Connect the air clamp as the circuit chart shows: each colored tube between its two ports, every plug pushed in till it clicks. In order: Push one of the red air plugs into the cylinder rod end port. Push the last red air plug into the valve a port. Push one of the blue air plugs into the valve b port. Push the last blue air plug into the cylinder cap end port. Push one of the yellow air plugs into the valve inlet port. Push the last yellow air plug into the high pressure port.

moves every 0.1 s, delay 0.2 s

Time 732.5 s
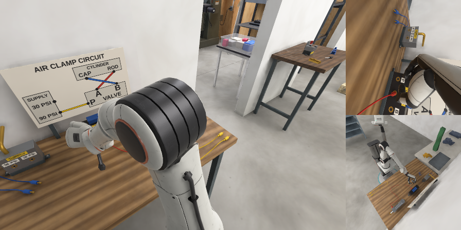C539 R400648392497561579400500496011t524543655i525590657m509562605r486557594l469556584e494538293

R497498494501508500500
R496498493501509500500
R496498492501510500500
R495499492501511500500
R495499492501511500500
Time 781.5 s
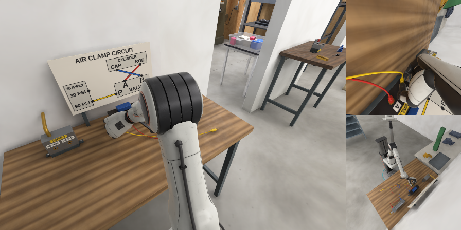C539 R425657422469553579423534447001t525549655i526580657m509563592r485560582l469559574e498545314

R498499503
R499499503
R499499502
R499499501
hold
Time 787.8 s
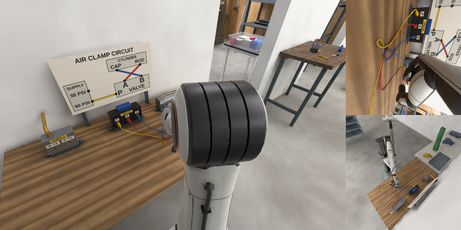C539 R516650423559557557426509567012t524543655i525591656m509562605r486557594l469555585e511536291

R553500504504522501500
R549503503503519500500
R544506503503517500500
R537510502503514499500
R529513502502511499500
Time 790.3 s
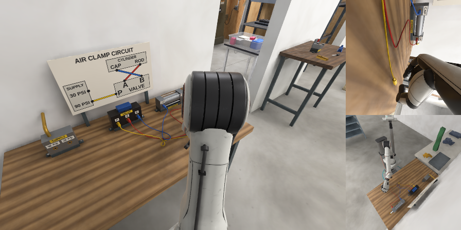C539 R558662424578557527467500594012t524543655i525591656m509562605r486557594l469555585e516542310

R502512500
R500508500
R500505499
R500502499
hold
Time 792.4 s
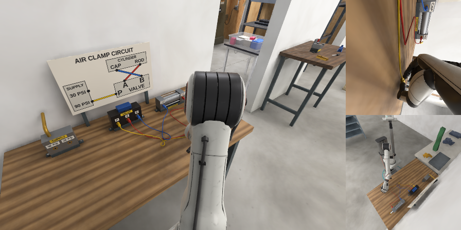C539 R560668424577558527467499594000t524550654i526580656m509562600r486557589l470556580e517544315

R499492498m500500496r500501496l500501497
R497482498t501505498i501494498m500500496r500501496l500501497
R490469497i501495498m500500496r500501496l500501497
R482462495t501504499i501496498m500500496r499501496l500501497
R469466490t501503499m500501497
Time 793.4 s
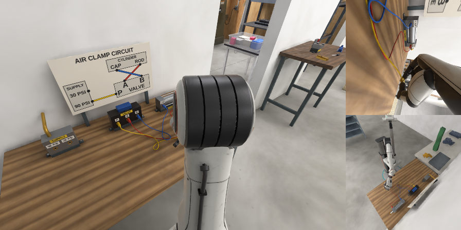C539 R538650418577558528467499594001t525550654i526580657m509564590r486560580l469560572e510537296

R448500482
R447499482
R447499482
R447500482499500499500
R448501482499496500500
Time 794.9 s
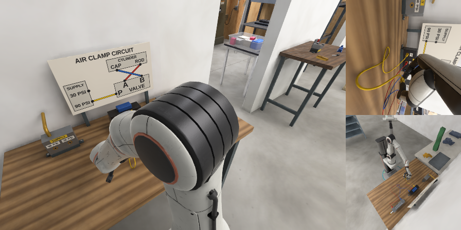C539 R449649390549556567419501558001t525550654i526580657m509564589r486561579l469560572e503536284

R451499482499474501500
R453499483499475501500
R454499483499476502500
R457500484498477502500
R460500485498479501500
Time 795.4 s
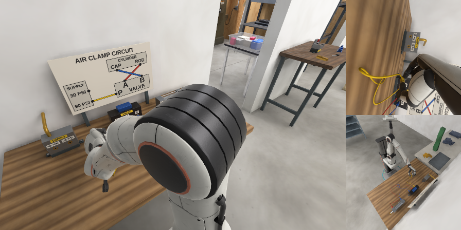C539 R423649382518556581402501521001t525550654i526580657m509564589r486561579l469560572e503535283

R461499486499480501500
R461499486499480502500
R461499487499480502500
R459500486499480501500
R457500485498480501500
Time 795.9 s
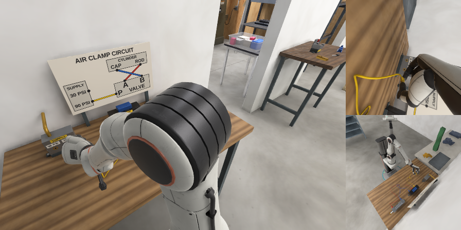C539 R397649374484557581402501480001t525550654i526580657m509564589r486561579l469560572e498537287

R457500487498481501500
R458500491499483501500
R462501498499485501500
R467500504499487501500
R474500509499490501500
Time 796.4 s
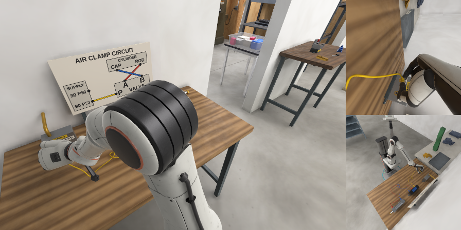C539 R375649369462557573412501453001t525550654i526580657m509564589r486561579l469560572e488540294

R481500511499493501500
R489500511
R494499508
R497498504t500506498i501494497
Rt500504499i501496498
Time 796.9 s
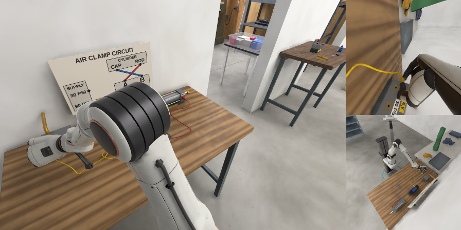C539 R363649373454558567418501443001t525550654i526580657m509564589r486561579l469560572e482544301

Rt500503499i500497498m500500501r500500501
Rm500499502l501499501
Rr500499502l501499502
Rm500500502
R502499500
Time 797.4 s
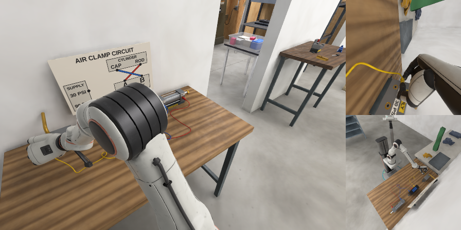C539 R362649374453558567418500443001t524550654i526580657m509563591r486560581l469559574e481545301

R503499500
hold
R502498499
hold
hold
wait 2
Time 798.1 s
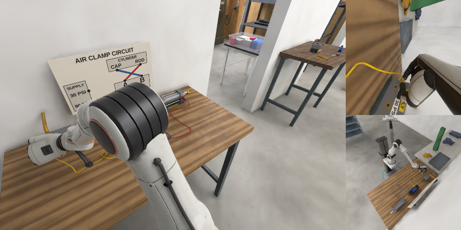C539 R363649374453558567418500443001t524550654i526580657m509564592r486560582l469559574e482544301

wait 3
R501503501
R501507502
R500511504
R500512504499500500500
R500512504
R500508504499501500500
R500505504
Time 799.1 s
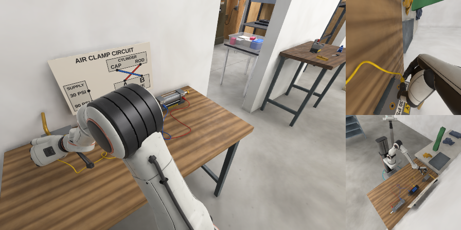C539 R362655375453559566418500443001t524550654i526580657m509564592r486560582l469559574e478547304

R499502503500500500500
hold
hold
hold
hold
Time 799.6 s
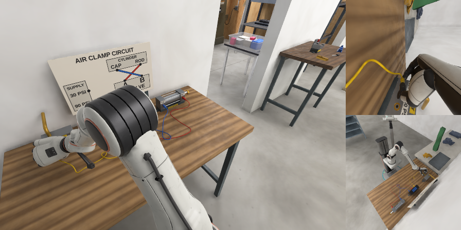C539 R361657377454559566418500443001t524550654i526580657m509564592r486560582l469559574e477548306

R501498501
R501498502
R500498503
R499499503
R499499503
R499499503
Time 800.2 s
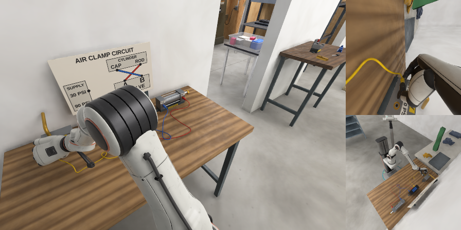C539 R361657378454559566418500443001t524550654i526580657m509564592r486560582l469559574e477549306

R499498503
R499498502
Rr500500501
Rt501504499r499500500
Rt501505498i501495498m500500499r499501499l500500499
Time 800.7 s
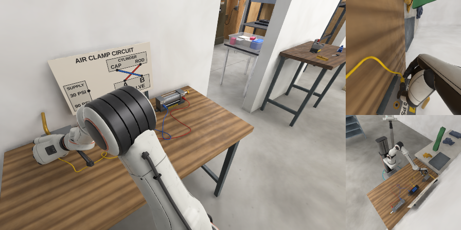C539 R360657379454559566418500443001t525550654i526580656m509564592r486560582l469559574e476549307

Rt500506498m500500498r500501498
R500499501t501511495i502490495m500500499r500500499
R500499502t502518492i503483491m500500501l501500501
Rt502521490i504480489m500500501l501500500
R499498503m500500499r500501499
R498499504t502522489i504480488
R497499505l500501499
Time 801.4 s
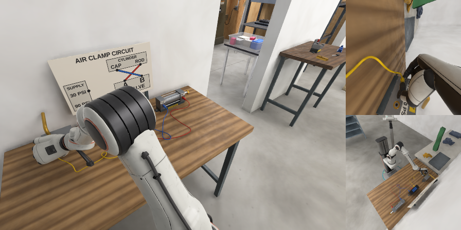C539 R360657380454559566418500443000t524550654i526580656m509563591r486560581l469559573e476549307

R497499505
R497499505
R496500506
R495500507
R495500508
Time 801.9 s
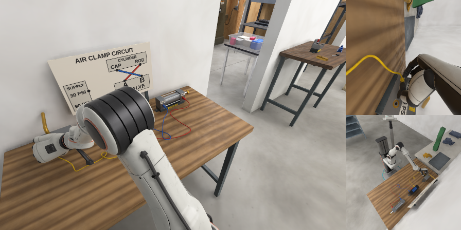C539 R358657382454559566418500443000t524550654i528580656m509563590r486561580l469560572e475550309

R494500508
R495499507
hold
hold
R497499505
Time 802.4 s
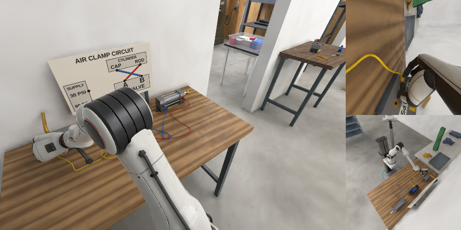C539 R357657383454559566418500443000t525550654i528580656m509563590r486561580l469560572e474551309

R498499503
R499499501
R501499500
R502499498
R503499497
hold
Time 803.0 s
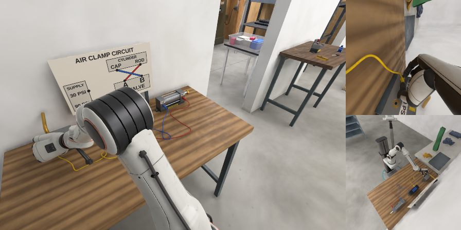C539 R358657382454559567418500443000t524551654i527580657m509563590r486561580l469560572e475550308

hold
Rt503516492i502484491
Rt501506497i500494497
Rt500499500i499500500
Rt500498500i499501500
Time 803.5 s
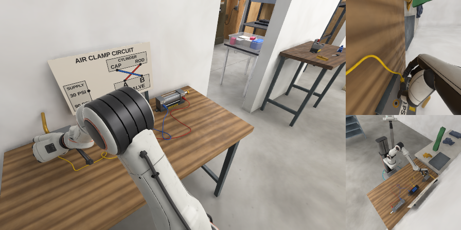C539 R358657382454559567418500443000t524551655i528580657m509563590r486561580l469560572e475550308

R502499498t500498500i500502500
R503499497t501498500i501503500
R505493494t501495500i500507499m500499502r500499502l500499502
R508486490t500489500i498511499m500499508r500498506l500500504
R514478482t500486500i497514499m500498510r500498505l500498505
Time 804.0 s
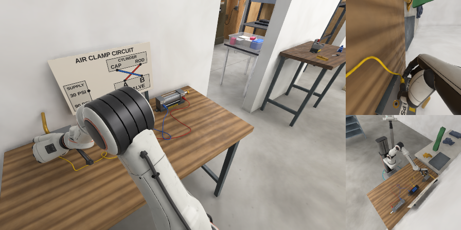C539 R359656380454559566418500443006t524547655i527585657m509563590r486561580l469559573e476549307

R520475473t498484507i496516506m500499510r500496506l502497508
R525474465t497490507i497512508m499500507r500497505
R528477462t496495505i497507507m499501505r500498505l501498504
R527480463t498499503i499502503l500500503
R525482467r500500502l500500502
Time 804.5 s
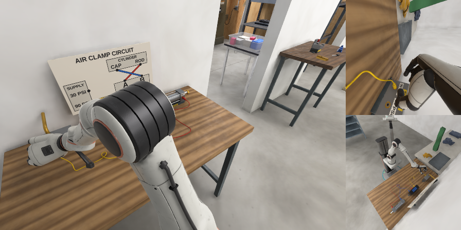C539 R370644365453558567418500443034t521528661i522606664m509562604r486556590l470556582e490540294

R522485471t500500501r500501502
R519486475t502499500r500501502
R515489480
R512492484r500501501
R508495489
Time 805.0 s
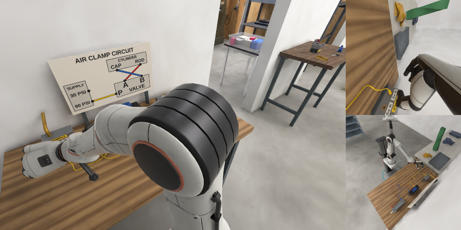C539 R380636350454558567418500443035t521527663i522606665m508562605r486557593l470556584e505535281

R506496493
hold
hold
hold
hold
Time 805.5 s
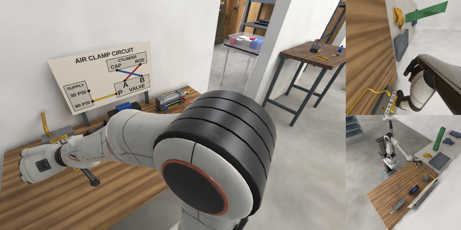C539 R383634347454559566418500443036t522527663i522606665m508562605r486557594l470556584e509535278

hold
hold
hold
hold
hold
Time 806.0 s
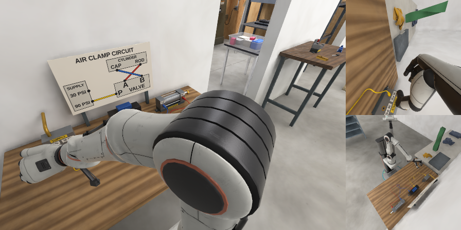C539 R383634347454559566418500443036t522527663i522606665m508562605r486557594l470556584e509535278

hold
hold
hold
hold
hold
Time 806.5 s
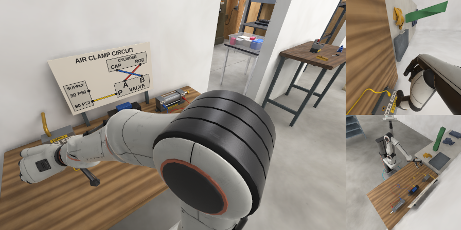C539 R383634347454559566418500443036t522527663i522606665m508562605r486557594l470556584e509535278

done
